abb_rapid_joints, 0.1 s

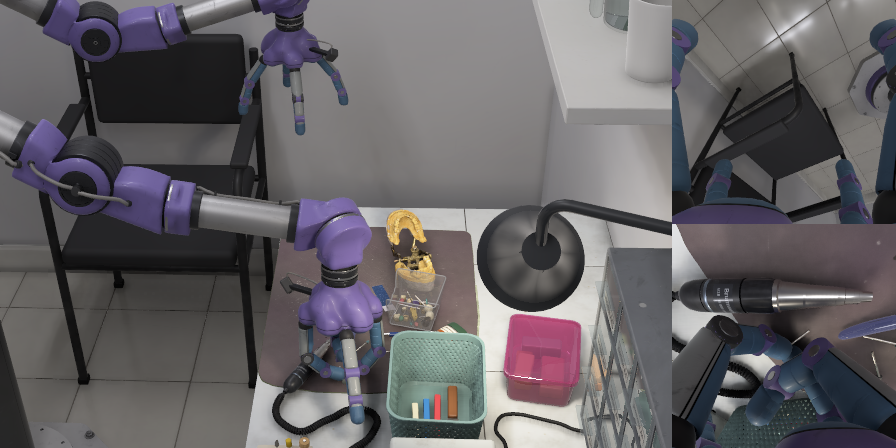R joints 53 13 28 25 -97 19, 718 -482 4, -3 -21 -98, 100 0 -4, 0, tips 0 -3 163, -26 0 113, 0 11 164, -146 0 157. L joints 49 0 55 48 -131 138, 736 258 130, 0 0 -100, 0 -100 0, 195, tips 0 110 179, 110 0 179, 0 -110 179, -110 0 179. Camera 533 -1718 1186, 12 81 -57, 99 -16 -2
T_ROB_R: MoveAbsJ [52.6,13.0,27.5,24.7,-96.5,19.2], vmax, fine, tool0;
T_ROB_R: g_MoveTo 0.0;
T_ROB_R: Set_thumb [0.0,-3.0,163.4];
T_ROB_R: Set_index [-25.8,-0.1,112.8];
T_ROB_R: Set_middle [0.3,10.5,164.4];
T_ROB_R: Set_ring [-146.2,0.0,157.1];
T_ROB_L: MoveAbsJ [48.7,0.0,55.2,47.5,-130.8,137.5], vmax, fine, tool0;
T_ROB_L: g_MoveTo 195.4;
T_ROB_L: Set_thumb [0.0,109.8,178.8];
T_ROB_L: Set_index [109.9,0.0,178.8];
T_ROB_L: Set_middle [0.0,-109.9,178.8];
T_ROB_L: Set_ring [-109.9,0.0,178.8];

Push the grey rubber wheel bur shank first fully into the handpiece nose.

T_ROB_R: MoveAbsJ [52.4,13.1,28.0,24.9,-97.0,19.3], vmax, fine, tool0;
T_ROB_R: Set_thumb [0.0,0.5,161.0];
T_ROB_R: Set_index [-25.6,-0.1,112.9];
T_ROB_R: Set_middle [0.3,6.6,163.3];
T_ROB_R: Set_ring [-145.9,0.0,156.6];
